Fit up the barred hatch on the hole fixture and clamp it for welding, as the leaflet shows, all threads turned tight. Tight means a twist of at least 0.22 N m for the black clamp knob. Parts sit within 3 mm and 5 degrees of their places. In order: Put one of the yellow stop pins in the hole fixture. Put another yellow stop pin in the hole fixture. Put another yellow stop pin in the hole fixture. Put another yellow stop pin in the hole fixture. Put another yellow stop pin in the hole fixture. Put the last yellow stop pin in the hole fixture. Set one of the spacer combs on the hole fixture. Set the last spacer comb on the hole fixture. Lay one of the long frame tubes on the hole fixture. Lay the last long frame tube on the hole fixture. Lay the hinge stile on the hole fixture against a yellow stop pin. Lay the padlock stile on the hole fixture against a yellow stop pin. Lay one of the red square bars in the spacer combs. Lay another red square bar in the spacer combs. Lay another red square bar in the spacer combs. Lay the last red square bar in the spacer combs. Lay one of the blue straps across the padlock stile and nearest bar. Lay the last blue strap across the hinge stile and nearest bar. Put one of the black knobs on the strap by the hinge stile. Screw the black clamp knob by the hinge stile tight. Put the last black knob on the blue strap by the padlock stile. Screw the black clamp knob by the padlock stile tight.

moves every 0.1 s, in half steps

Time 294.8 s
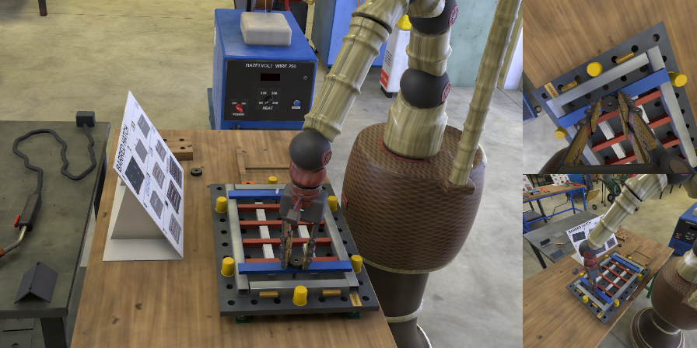C531 R537707500500600499405500530034e582563561

hold
hold
R503496505500502500512
hold
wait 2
R504496502500502500500
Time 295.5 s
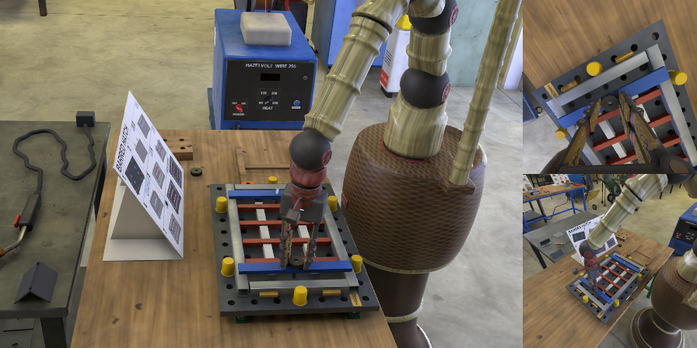C531 R537707500500600499405500531040e582563561

hold
R501498502
hold
R502494503
R501488502
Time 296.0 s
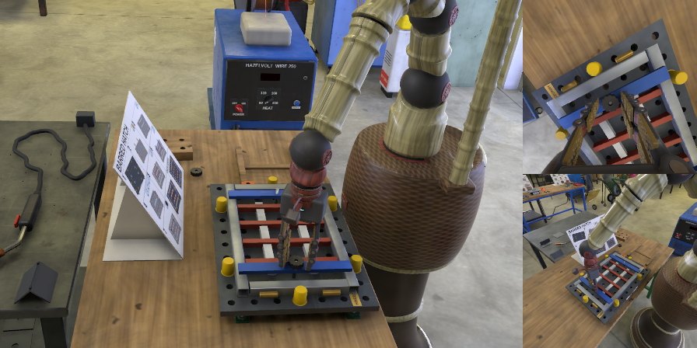C531 R537707500500600499405501531046e582563561

R501478504
R499466508500498500500
R490460524500490500506
R476464549500480500500
R464474570500472500500
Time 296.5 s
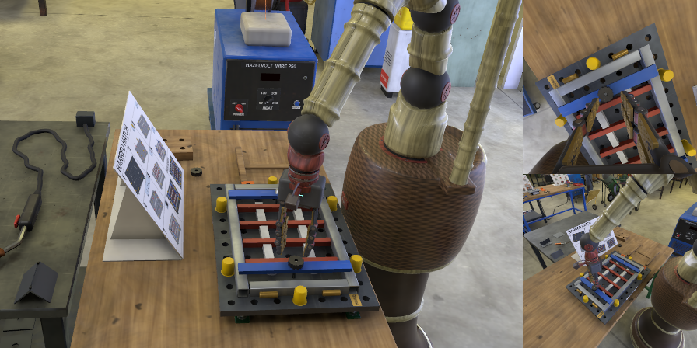C531 R534700505500600499403500524046e583559566

R457482582500466500500
R455488586500464500500
R455492586500464500500
R456494587503464500500
R455496586503462500500
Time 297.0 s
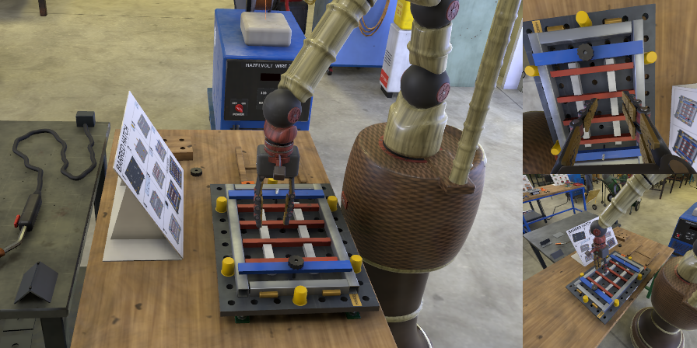C531 R521697528501600499400501491052e579555578

R454496587501462502500
R455498588501464502500
R455498588501464502500
R455498586501464502500
R455496586501464502500
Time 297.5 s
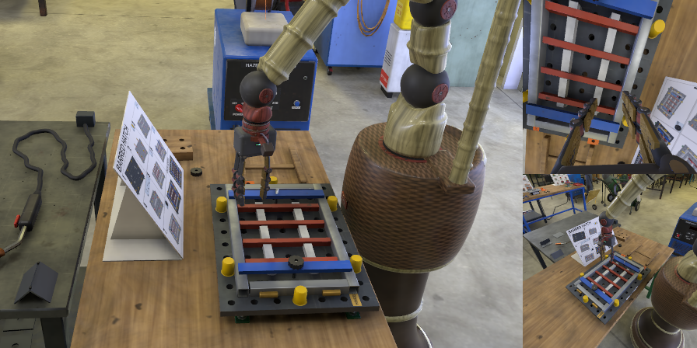C531 R508698551500600499410500457052e574554588

R454496587503464500500
R454496587503462500500
R454498587501462502500
R456498587500464500500
R456496587500464500500
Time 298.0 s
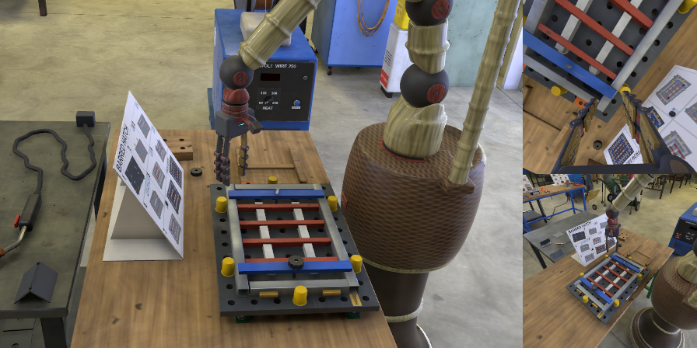C531 R495698575501600499430500428052e568556598

R454496587501464502500
R454496587501464502500
R452498585501464502500
R455498586501464502500
R455504586503464500500
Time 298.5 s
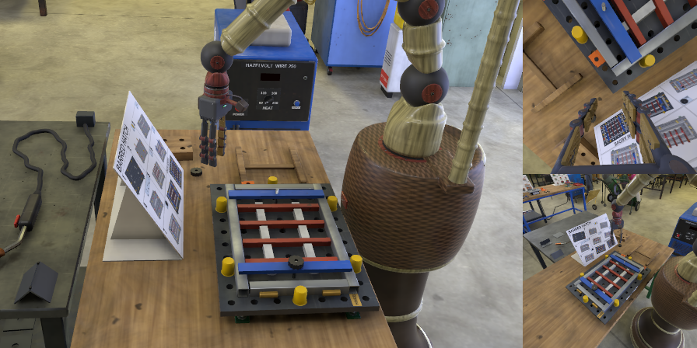C531 R481698598501600499459499409052e560559608

R455510586501464502500
R457520582501466502500
R461530574501468502500
R468542562501472502500
R476554549501480502500
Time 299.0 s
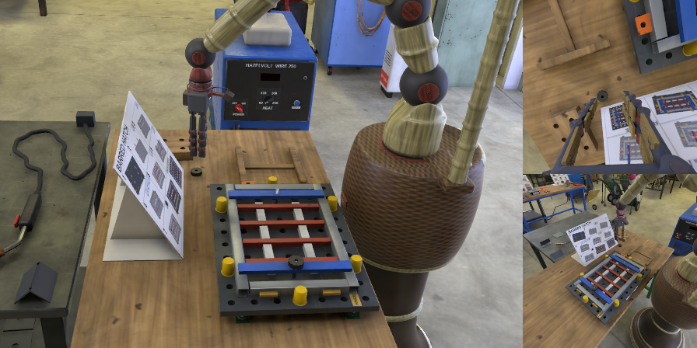C531 R470705619501600499489499401052e550567617

R484560533501486502500
R493556517501492502500
R498540504
R502522499
R503508498
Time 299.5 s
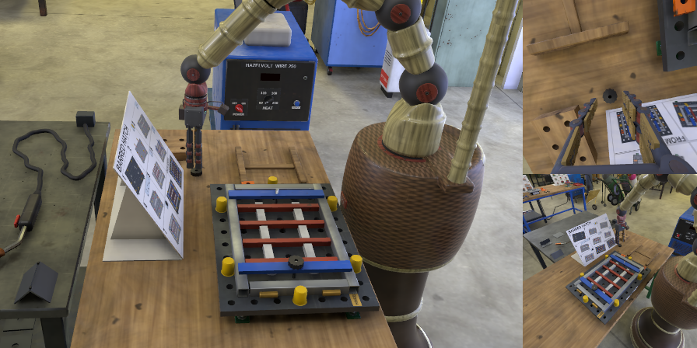C531 R467718624501600500496500400052e543575620

R503500500501500502500
hold
hold
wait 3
R503496498
R502496496
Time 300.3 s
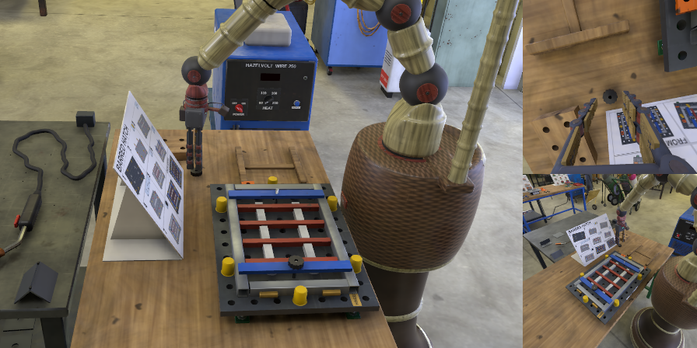C531 R467719624500600500496500400052e543575619

hold
hold
R503498500
hold
R503500500
R503504500
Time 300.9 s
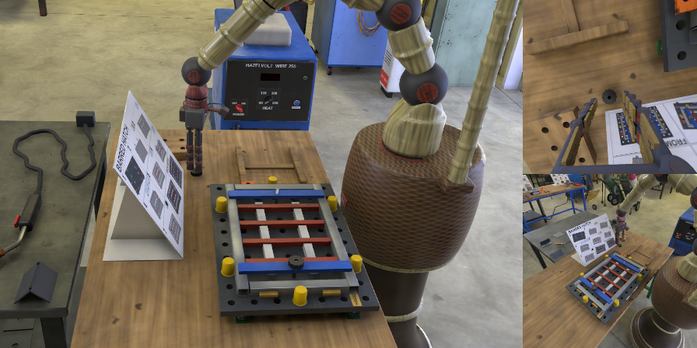C531 R467719623500600500496500400052e543576619

R503514500
R502524499
R502530499
R502528499
R501518502
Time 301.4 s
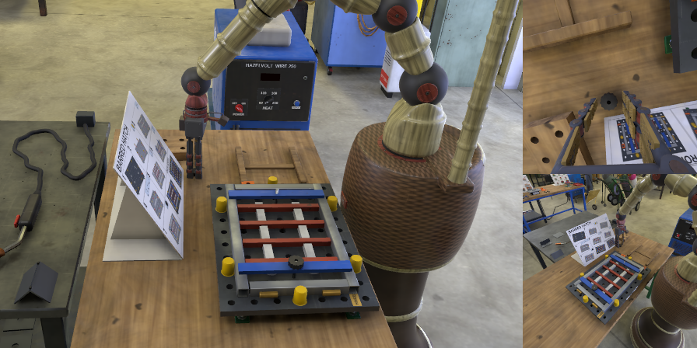C531 R467727623500600500496500400052e540580619

R501506502
hold
hold
R503496500500500500460
R502496499500500500460
R502498499500500500460
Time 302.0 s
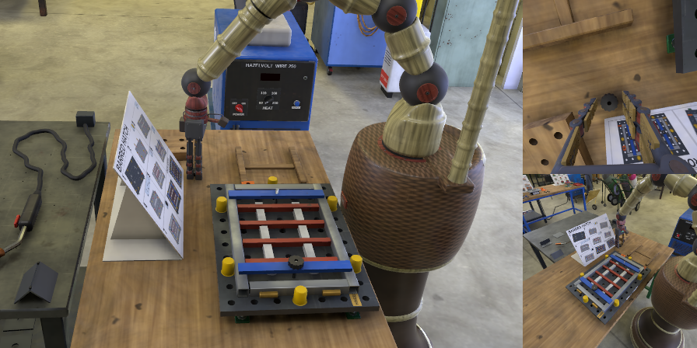C531 R467727623500600500496500400052e539581619

hold
R503496500500500500460
R503496500500500500460
Re488500501
hold
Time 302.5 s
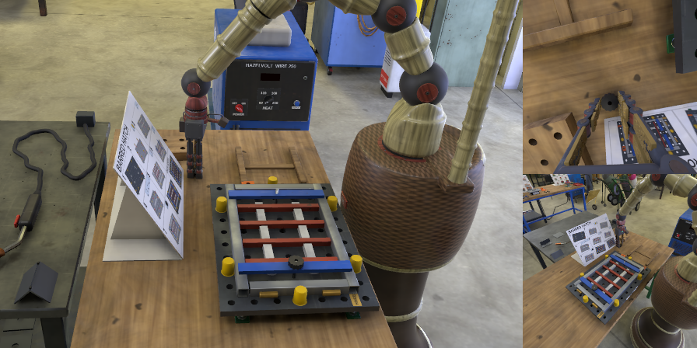C531 R467727623500600500496500400034e539580619

hold
hold
hold
hold
R503492500
R503484500
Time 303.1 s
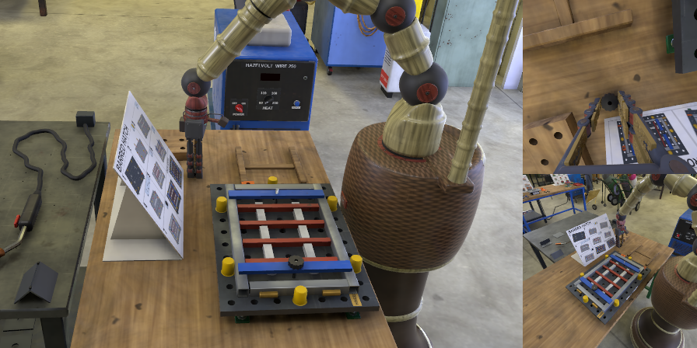C531 R467727623500600500496500400034e539580619

R502464499
R505444497500498500500
R515422490500492500500
R528410480500486500500
R545416466500476500500
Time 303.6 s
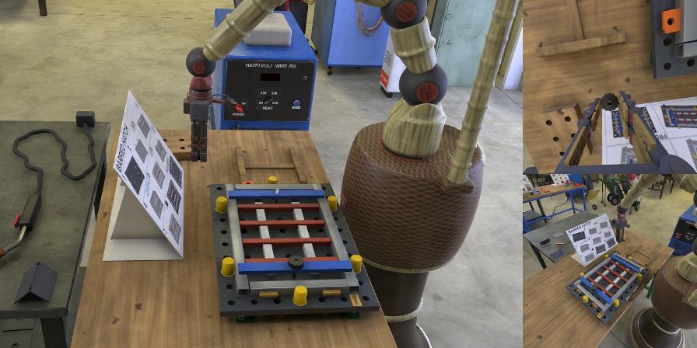C531 R471709620499600500504500400034e547569618

R556434455499468498500
R562456449499464498500
R562470449500464497500
R563482451500464497500
R563488451499464498500
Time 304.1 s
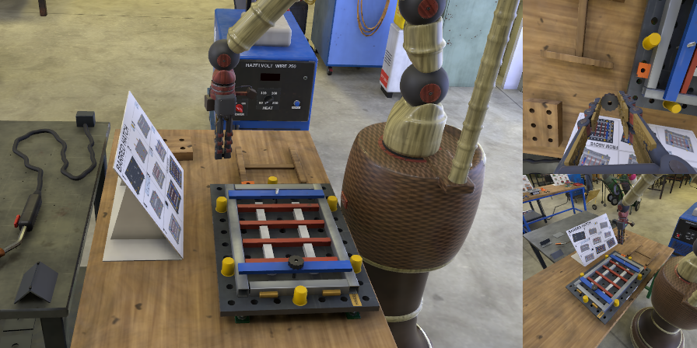C531 R487700606499600501537501407034e562557611

R565494449499462498500
R565496449499462498500
R563496451499464498500
R561496452499464498500
R563498451497464500500
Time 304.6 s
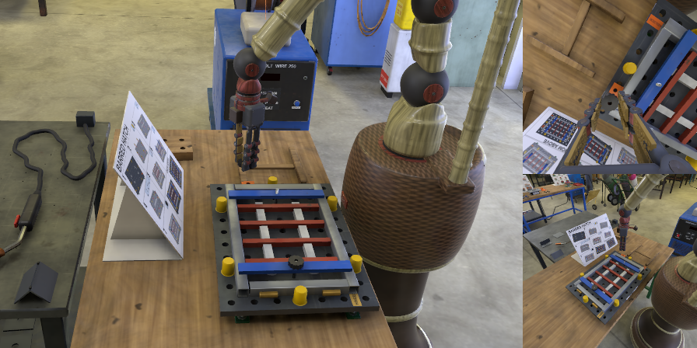C531 R504699592499600501567501425034e573552605

R563498451497464500500
R564498452499464498500
R561498452499464498500
R558500454499466498500
R554498459499468498500
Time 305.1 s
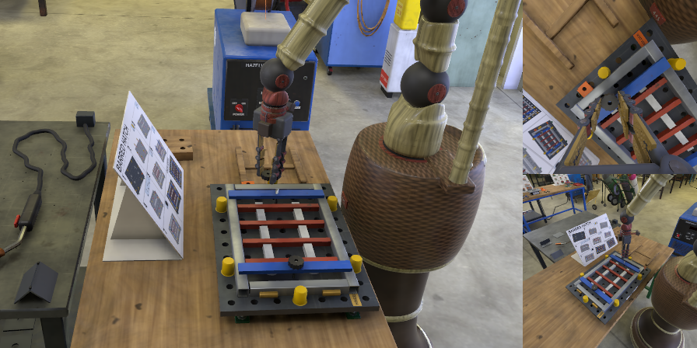C531 R521700578499600501587501451034e583549601

R544500469499476498500
R529500479497484500500
R516502491497492500500
R506502498499496498500
hold
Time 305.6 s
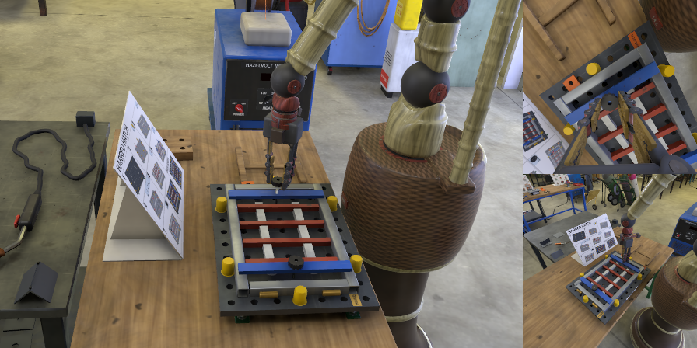C531 R526701574500600500592500462034e586548599

hold
hold
hold
hold
hold
R501498504
